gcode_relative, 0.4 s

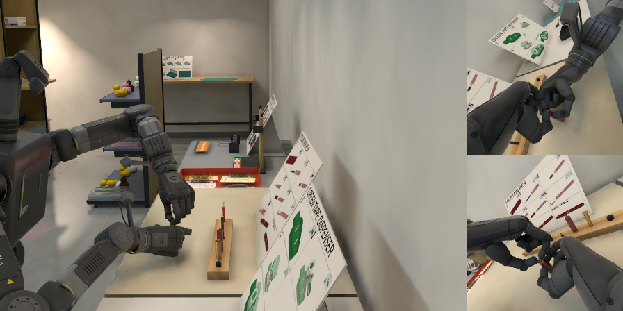R 471 27 51, 6 95 -29, 100 -7 -3, 2, tips 18 34 106, 19 58 107, 7 45 63, -10 43 56, -22 41 51. L 473 14 75, 5 -9 -99, -53 84 -11, 0, tips 17 -35 106, 19 -54 108, 6 -44 66, -10 -42 59, -21 -40 54. Base. Camera 672 -1421 582, -3 98 -22, 100 3 -1

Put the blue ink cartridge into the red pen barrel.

T1 G91 G1 X0.0 Y0.0 Z0.0 A0.0 B0.0 C0.0 S0.0
T2 G91 G1 X0.0 Y0.0 Z0.0 A0.0 B0.0 C0.0 S7.1
T2 M100 (thumb) 0.0 1.9 -0.1
T2 M100 (index) -1.0 -6.3 0.8
T2 M100 (middle) 0.0 0.1 7.4
T2 M100 (ring) 0.2 2.0 3.6
T2 M100 (little) -0.4 0.0 1.3
